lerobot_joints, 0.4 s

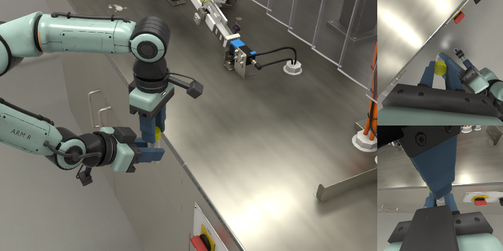R joints -105 34 -89 134 1 -18 14, 388 -42 57, 86 12 -50, 14 -99 0, 23. L joints -43 37 -9 55 -17 92 160, 389 -43 113, 0 0 -100, -82 -58 0, 29. Torso joints 236. Camera 83 -758 825, 36 65 -67, 89 -46 2
{"right_j1.pos": -104.6, "right_j2.pos": 34.5, "right_j3.pos": -88.9, "right_j4.pos": 133.6, "right_j5.pos": 0.7, "right_j6.pos": -17.7, "right_j7.pos": 14.2, "right_grip.pos": 25, "left_j1.pos": -43.0, "left_j2.pos": 37.2, "left_j3.pos": -8.6, "left_j4.pos": 54.8, "left_j5.pos": -16.7, "left_j6.pos": 92.0, "left_j7.pos": 159.5, "left_grip.pos": 31, "t1.pos": 236.3}

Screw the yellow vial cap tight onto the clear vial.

{"right_j1.pos": -103.8, "right_j2.pos": 25.2, "right_j3.pos": -88.5, "right_j4.pos": 134.2, "right_j5.pos": -7.7, "right_j6.pos": -19.5, "right_j7.pos": 9.8, "right_grip.pos": 0, "left_j1.pos": -38.1, "left_j2.pos": 37.0, "left_j3.pos": 1.4, "left_j4.pos": 55.0, "left_j5.pos": -22.7, "left_j6.pos": 92.9, "left_j7.pos": 104.3, "left_grip.pos": 0, "t1.pos": 236.3}
